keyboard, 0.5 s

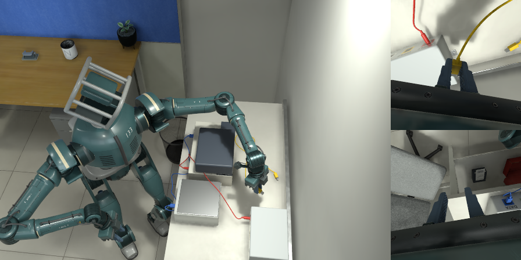R -376 1537 651, 33 94 -1, 5 0 100, 34. L 210 1511 840, 12 99 -9, 63 -1 77, 16. Base. Camera 1680, -3 79 61, 100 4 0

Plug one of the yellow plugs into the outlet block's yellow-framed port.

L> a45 f10 s66 q20 x16
